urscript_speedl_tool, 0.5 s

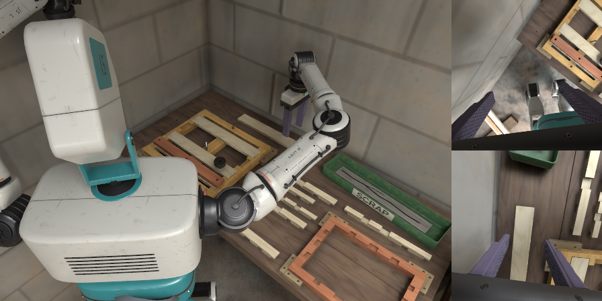R 232 766 922, 0 100 -1, -70 -1 -71, 68. L -392 493 790, 0 100 0, 100 0 4, 128. Base. Camera 858, -1 69 73, 100 1 0

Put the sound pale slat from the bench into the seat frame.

speedl(in_tool([-0.254, -0.001, 0.033, 0.01, 0.00, -0.08]), a=5) # right
rq_move(119) # right
speedl(in_tool([0.000, 0.000, 0.000, 0.00, 0.00, 0.00]), a=5) # left
rq_move(0) # left
set_base([0.000, 0.000, 0.000])
